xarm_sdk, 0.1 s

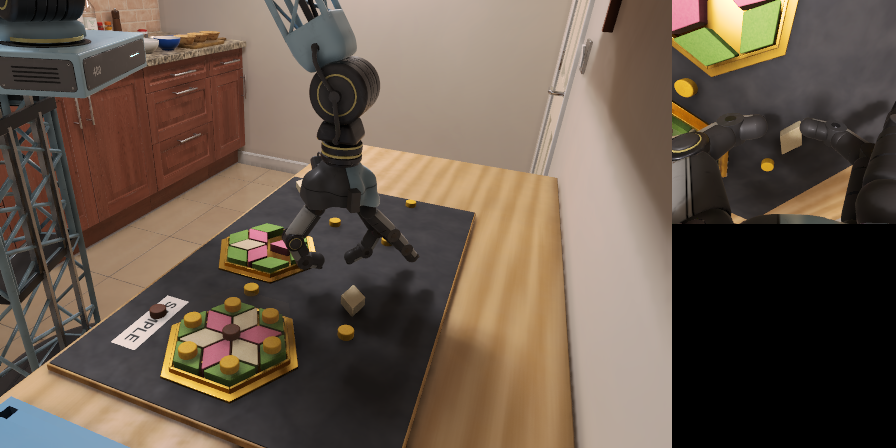R 643 -364 61, 0 0 -100, 94 33 0, 35, tips 0 -30 158, 30 123 159, 0 28 161, -30 125 157. Camera 610 -1038 478, 4 89 -46, 100 -2 5
arm.set_servo_cartesian([642.5, -363.7, 60.9, -179.8, -0.2, 109.4])
arm.set_gripper_position(193)
arm.move_thumb(0.0, -30.3, 158.1)
arm.move_index(30.3, 122.6, 158.9)
arm.move_middle(0.0, 27.7, 160.6)
arm.move_ring(-30.3, 124.5, 157.1)

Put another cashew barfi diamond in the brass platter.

arm.set_servo_cartesian([669.0, -400.3, 56.7, -180.1, 0.2, 114.9])
arm.move_thumb(0.0, -30.2, 158.2)
arm.move_index(30.3, 125.5, 156.8)
arm.move_middle(0.0, 27.8, 160.5)
arm.move_ring(-30.3, 124.6, 157.0)
